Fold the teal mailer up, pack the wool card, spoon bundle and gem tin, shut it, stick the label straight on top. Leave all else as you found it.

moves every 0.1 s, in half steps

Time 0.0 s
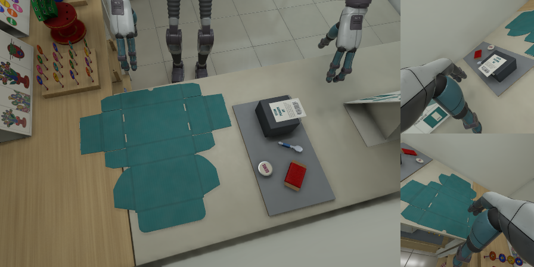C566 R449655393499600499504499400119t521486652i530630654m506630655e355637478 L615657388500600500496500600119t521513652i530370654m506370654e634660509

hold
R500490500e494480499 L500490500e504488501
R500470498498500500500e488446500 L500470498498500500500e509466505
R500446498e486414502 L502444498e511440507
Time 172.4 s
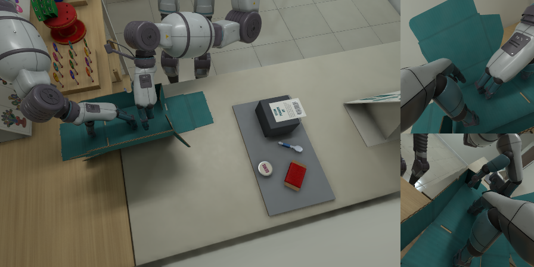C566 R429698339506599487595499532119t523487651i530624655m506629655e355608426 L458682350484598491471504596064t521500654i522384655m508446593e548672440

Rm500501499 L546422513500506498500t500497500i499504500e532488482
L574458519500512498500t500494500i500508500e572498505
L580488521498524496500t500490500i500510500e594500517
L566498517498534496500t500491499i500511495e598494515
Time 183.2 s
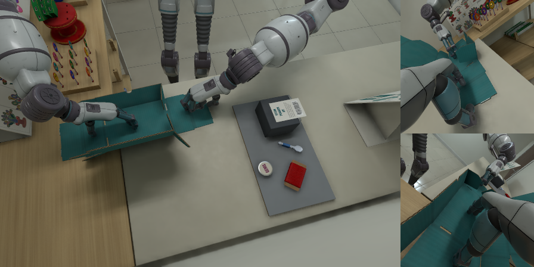C566 R429698339506599487595498532118t523488651i530621656m506630654e355608426 L508701364492599492595510530035t524481638i523405639m509446593e620644448

hold
hold
Lt500493499
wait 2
Lt500493499
hold
Lt500492499
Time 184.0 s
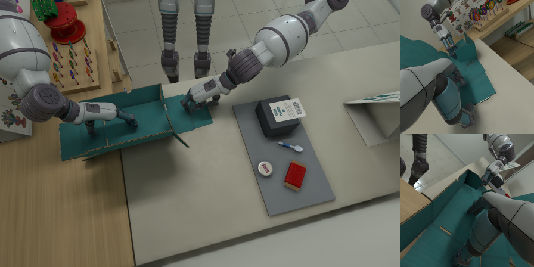C566 R429698339506599487595498532117t524488651i530620656m506630654e355608426 L508701364491599492595511530034t523480638i523405639m509446593e620644449

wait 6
Rt501503500 Lt501492500
hold
hold
Rt502503501
hold
Lt501491499
Rt501504501i500493501
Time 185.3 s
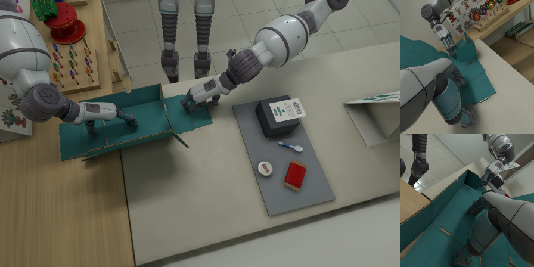C566 R429697339507599487595498532116t524488652i530619656m506630654e355608426 L508701364491599492595511530033t523479637i523405639m509446593e620644449

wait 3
Lt502491499
Lt502490499
Rt501503500
hold
hold
Rt502503501
Ri501493502
hold
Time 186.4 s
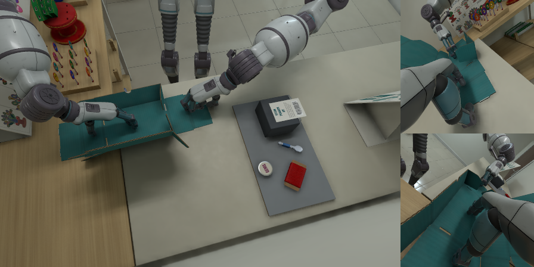C566 R429697339506599487595498532116t524488651i529619656m506630654e355608426 L508702364491599492595511529033t523479637i523405639m509446593e620644449

hold
hold
Ri501496500
Rt501503500i501497500
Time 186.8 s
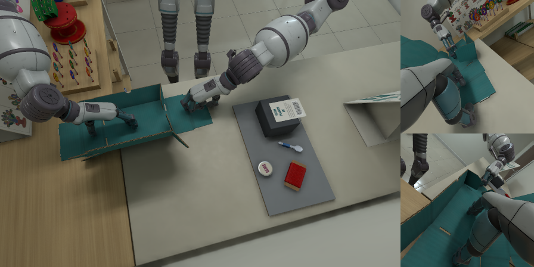C566 R429697339506599487595498532115t524489652i530619656m506630654e355608426 L508702364491599492595511529033t523479637i523405639m509446593e620644449

Ri501497500
Rt501502500i501497501
Rt503502500
Rt502502500
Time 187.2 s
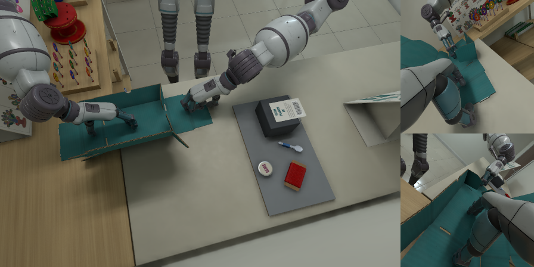C566 R429697339506599487595498532116t524489651i530619656m506630654e355608426 L508702364491599492595511529033t523479637i523405639m509446593e620644449

hold
Ri501497500
Ri501498500 Lt501490499
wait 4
Rt501502501i501497501
L488510496
L486506496
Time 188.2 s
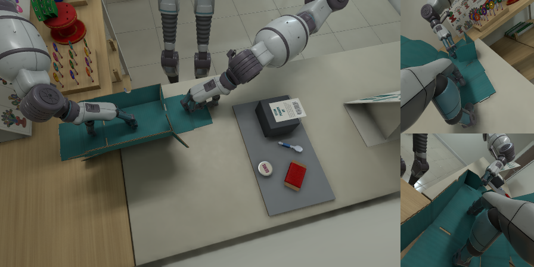C566 R429697339506599487595498532116t524488651i530619656m506630654e355608426 L508701364491599492595511529033t523479637i523405639m509446593e620644449

L484498496500502500500
Ri501497501 L484486494500502494500
L480474494502500484500
Rt500502500i500499500 L474468494504500472500t501488498
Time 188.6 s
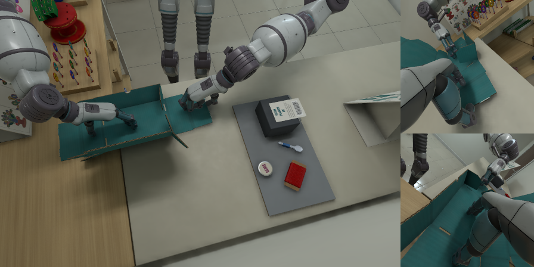C566 R428697339506599487595498532115t525489652i530618657m506630654e355608426 L506698364499600493596503529034t524480639i523405639m509446593e619643446

Ri500500499 L468470494506502464500
Rt500502500i500502499 L464472492509502460500t501488497e441482417
Ri501500500 L462476490509500460500
Ri501499501 L458482487509500460500t501488497
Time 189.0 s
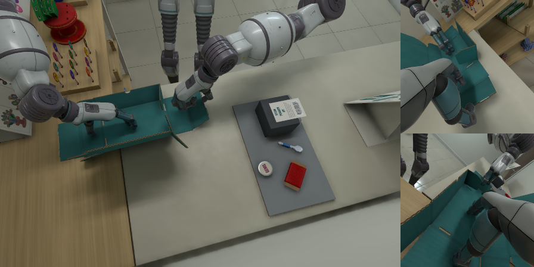C566 R428697339506599487595498532115t524489651i530619656m506630654e355608426 L502692363526597498593476528034t524480638i523405639m509446593e609640430

Ri501498501 L454488487509502460500
Ri501499500 L446492485507504460500t500488497
Ri501502499 L448496485506502464500
L464502490504502478500t500488497
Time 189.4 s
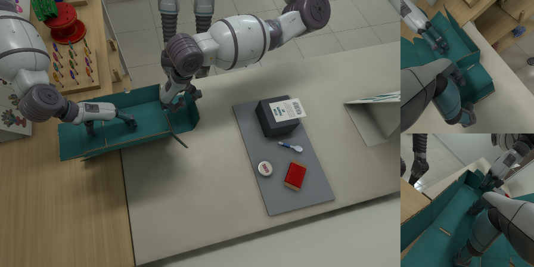C566 R428697339506599487595498532116t524489651i529619656m506630654e355608426 L495688360550587503584451525031t523477637i523405639m509446593e591637415

Ri501503499
Ri501502500 Lt501493499
Ri501501500 Lt501495500
Ri501500500 Lt501497500
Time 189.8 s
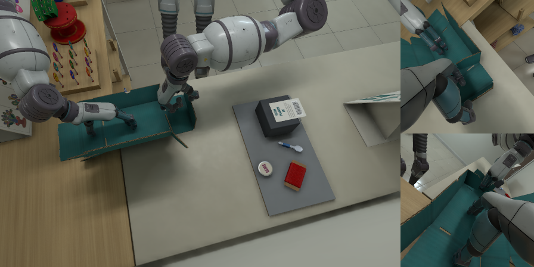C566 R428697339506599487595498532115t524489651i529619656m506630654e355608426 L494688360551586503583450525027t523473636i523405639m509446593e588636413

L498508496500500500500t501498501
Lt500499501
Ri501500500 Lt499499501
Ri501499500 Lt499499500
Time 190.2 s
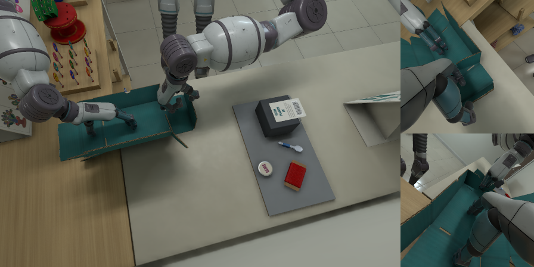C566 R428697339506599487595498532116t524489651i529619655m506630654e355608426 L494689360551586503583450525030t524476637i523405639m509446593e588636413

Ri501499501 Lt498499500
Ri501498501 Lt498499500
Ri501497501
Lt498499499
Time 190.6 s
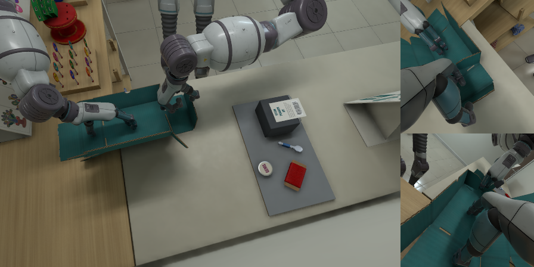C566 R428697339506599487595498532115t524489651i530619656m506630654e355608426 L494689360551586503583450525031t523477637i523405639m509446593e588636413

hold
Lt498499499
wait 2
Ri501498500 Lt499499500
hold
Rt500502500
Ri500498501
Ri500497501 Lt500499500
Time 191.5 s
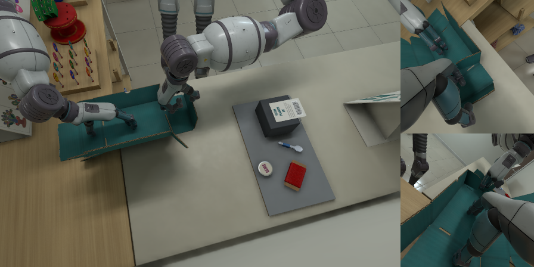C566 R428697339506599487595498532116t524489651i530619656m506630654e355608426 L494689360551586503583450525032t522478637i523405639m509446593e588637413

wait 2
Lt500499500
Rt500503501
Lt500499500
Lt500499500
Rt499503500 Lt500499500
Rt499503500 Lt500499500
Lt501500500
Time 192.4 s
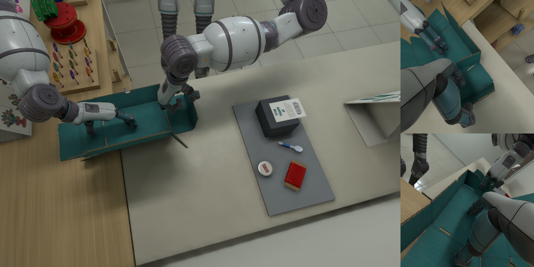C566 R428697339506599488595498532116t524489651i529619656m506630654e355608426 L494689360551586503583450525032t522478637i523405639m509446593e588637413

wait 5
Ri501498500
hold
Ri501498501
hold
Ri501497501
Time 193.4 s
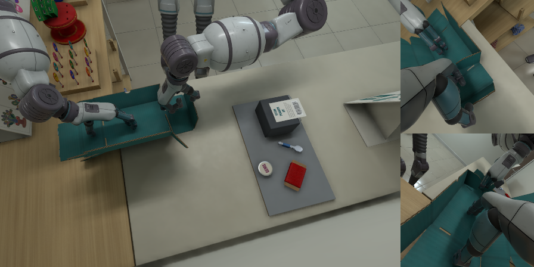C566 R428697339506599488595498532115t524489651i529619656m506630654e355608426 L494689360551586503583450525033t522479638i523405639m509446593e588637413

hold
Ri501498500
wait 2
Ri501496501
hold
Rt499503500
Ri501498501
hold
Rt498503501i501500500
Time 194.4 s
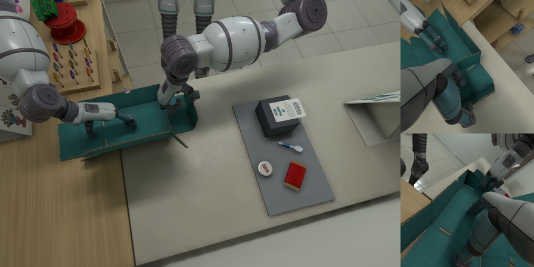C566 R428698339506599488595498532115t524489651i529618657m506630654e355608426 L494689360551586503583450525033t522479638i523405639m509446593e588637413

Ri501501499
Ri502503499 Lt501499500
hold
Ri501501500
Ri501501500
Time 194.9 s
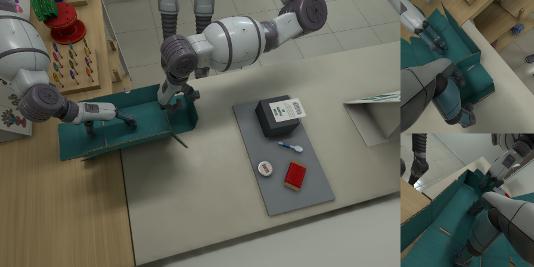C566 R428697339506599488595498531115t524490651i530619656m506630654e355607426 L494689360551586503583450525033t523479638i523405639m509446593e588636413

hold
Ri501502500
hold
Rt498502500i501503499
Ri501505498
Ri501505498 L502504498500500502500
L514506502498500514500
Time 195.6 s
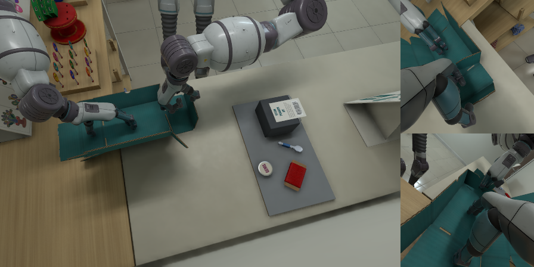C566 R428698339506599487595498531116t523490651i530621655m506630654e355607426 L494689360551586503583450525033t523479638i523405639m509446593e588637413

L528508504496498528500
Ri501501500 L536514506496498534500
Ri501500500 L534518506496498536500
Rt498502500i501499500 L530522504494498536500
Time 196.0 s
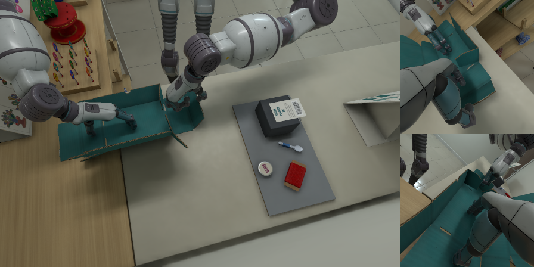C566 R428698339506599487595499531116t523489651i530621655m506630654e355607426 L499690362532595500591469527034t523480638i523405639m509446593e601639424

Ri501499501 L528522504494498536500t501497499
Ri501498501 L530520504494500536500
Ri501497501 L530514504494500536500
Ri501497501 L532510506494498536500t501497499
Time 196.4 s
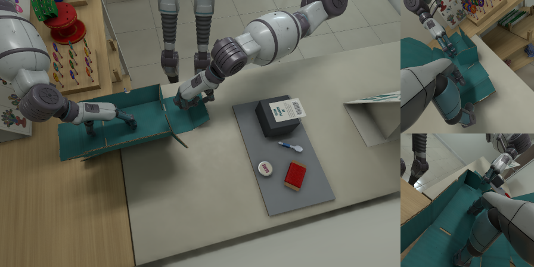C566 R428698339506599487595498531116t523489651i530621656m506630654e355608426 L504693363509599495596493528032t523478637i523405639m509446593e615641438

L530506506494498532500
Ri501496501 L520504502496500520500t500501501
Ri501495501 L508504498t500502501
Ri501496501 L500504496500500502500
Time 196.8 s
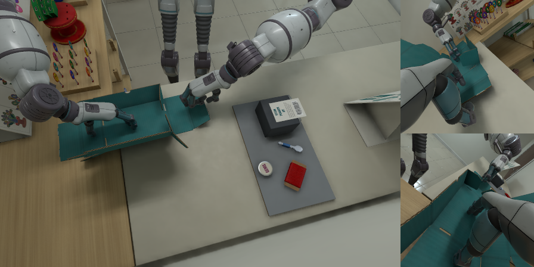C566 R428698339506599487595498531116t523489651i530620656m506630654e355608426 L508694364494599491596508528032t523478638i523405639m509446593e622641446

Ri501496501
hold
Rt498503500i501497500
hold
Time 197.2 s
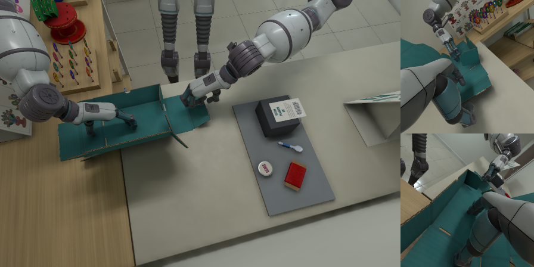C566 R428698339506599487595498531116t523489651i530620656m506630654e355608426 L508694364494599491595508529033t524479638i523405639m509446593e622641447

Rt498503501i501497501
Ri501494502
hold
Ri501498500
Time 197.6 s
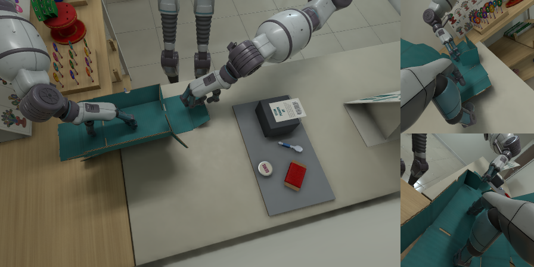C566 R428698339506599488595498531116t523489651i530619656m506630654e355608426 L508694364494599491595508529033t524479638i523405639m509446593e622641447

hold
Ri501500499
Ri501498500
Ri501496501
hold
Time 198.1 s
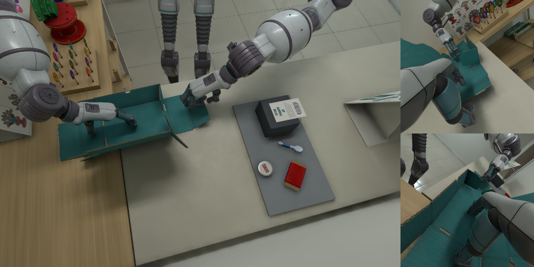C566 R428698339506599487595498531116t523490652i530620655m506630654e355607426 L508694364494599491595508529033t524479638i523405639m509446593e622641447

Ri500495502
Ri500494502
Ri500496501
Ri501499500
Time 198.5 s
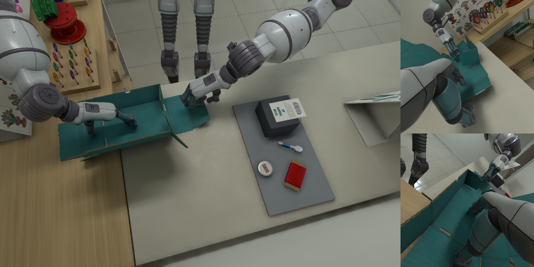C566 R428698339506599487595498531115t523490652i529620656m506630654e355607426 L508694364494599491595508529033t524479638i523405639m509446593e622641447

Rt498502500i501500499
Ri501501499
Ri501500500
Ri501497501
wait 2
Ri501497501
hold
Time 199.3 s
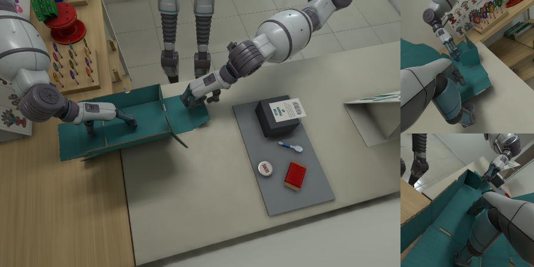C566 R428698339506599487595498531116t523489651i530620656m506630654e355607426 L508694364494599491595508529033t524479638i523405639m509446593e622641447

hold
Ri501499500
Ri501500500
hold
Ri501499500
hold
hold
Ri501500500
hold
Ri501499500
hold
hold
Ri501498501
Ri501497501
Ri501496501
hold
hold
Ri501496501
hold
Ri501495501
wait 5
Ri501495501
hold
Ri501494501
hold
hold
hold
hold
Ri501493501
hold
Ri500493502
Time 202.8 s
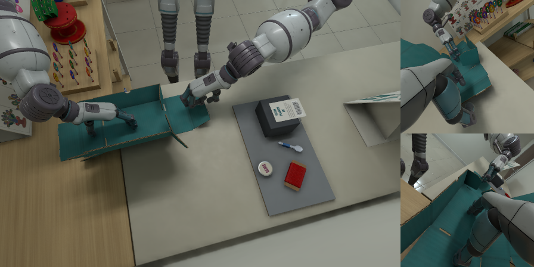C566 R428698339506599488595498531116t523489651i530620656m506630654e355608426 L508694364494599491595508529033t524479638i523405639m509446593e622641447

hold
hold
hold
Ri501494501
Ri501495500
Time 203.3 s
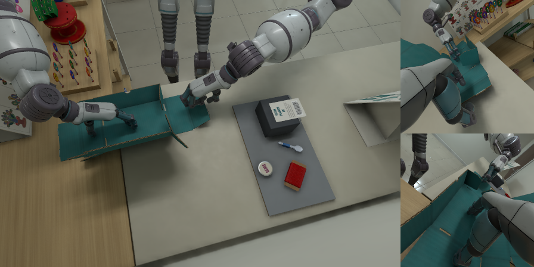C566 R428698339506599488595498531116t523489651i529619656m506630654e355608426 L508694364494599491595508529033t524479638i523405639m509446593e622641447

Ri501496500
Ri501496501
Ri501496501
hold
Ri501495501
Ri501494501
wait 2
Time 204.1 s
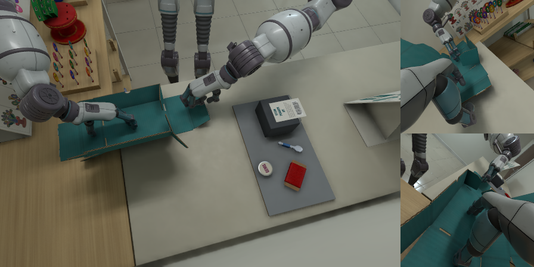C566 R428698339506599488595498531116t523489651i529620656m506630654e355608426 L508694364494599491595508529033t524479638i523405639m509446593e622641447

hold
Ri501494502 Lt500503503i500496505m500500505
Lt501512511i501485513m499496524
Ri501496501 Lt500524515i503473514m497471550
Ri501498500 Lt497529510i505473508m497442553
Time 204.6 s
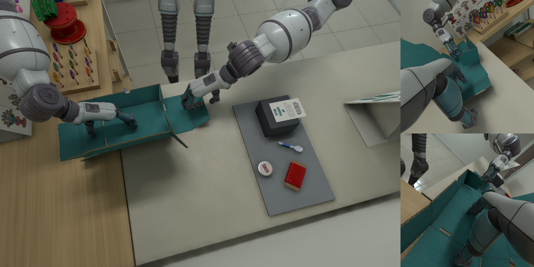C566 R428698339506599488595498531115t523489651i529619657m506630654e355608426 L508694364494599491595508529069t524497652i525382654m506432633e622641447

Ri501500499 Lt498521503i506486502m498431534
Ri501500499 Lt499511499i504495499
Ri501499500 Lt500505499i502498499m501476501
Ri501500500
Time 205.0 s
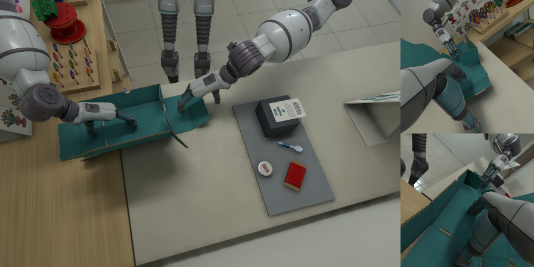C566 R428698339506599487595498531116t523489651i530621655m506630654e355607426 L508694364494599491595508529119t522513652i530372653m506371654e622641447

Ri501499501 Li500498500
Ri501498501 Lm500499500
hold
Ri501497501
Lt500497501i500503501m500502500
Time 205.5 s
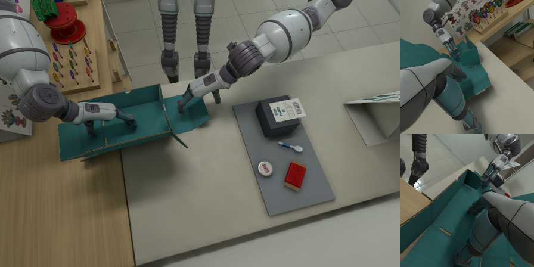C566 R428698339506599487595498531115t523490651i530620656m506630654e355607426 L508694364494599491595508529119t522514652i530370654m506370655e622641447

Ri501498500 L498500498500500502500
Ri501499500 L498500498498500504500t500495501m500503500
L498500498498500504500t500496501m499500500
Ri501499500 L498500496498500504500t500490502i500505501m500502500
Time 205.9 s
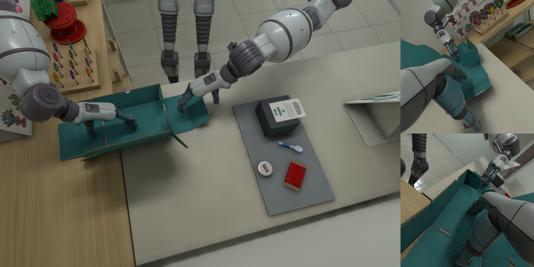C566 R428698339506599487595498531116t523490651i530620656m506630654e355607426 L507694365492599490595510528116t522509653i530373654m506372654e622641448

Lt499497500i500502500m500503500
L500500498498498504500t499496500i500504500m500505500
Li500503499m500505500
L498500498498500504500t500497500i500504500m500505500
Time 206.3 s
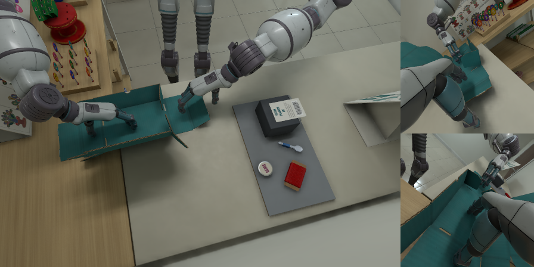C566 R428698339506599487595498531116t523490651i530621655m506630654e355607426 L507693364490599488595513529105t521504654i530378655m506377654e623641449

Ri501498501 L496500498498500504500t500497500i500504500m500505500
Ri501497501 L498502498498500504500t500497500i500505500m500505500
L498502500t500497500i500505500m500505500
Ri501496501 L498500498498500504500t500497500i500504500m500505500
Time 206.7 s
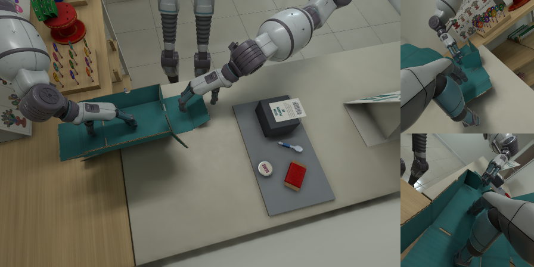C566 R428698339506599487595498531116t523490651i530620656m506630654e355607426 L507693364487598487594516529096t521500654i530385655m506383654e623642450

L498498498498500504500t500497500i500504500m500505500
L498500498498500504500t500497500i500505500m500505500
Ri501497500 L498500498t500497500i500505500m500505500
Ri501498500 L498500498498500504500t500497500i500505500m500505500
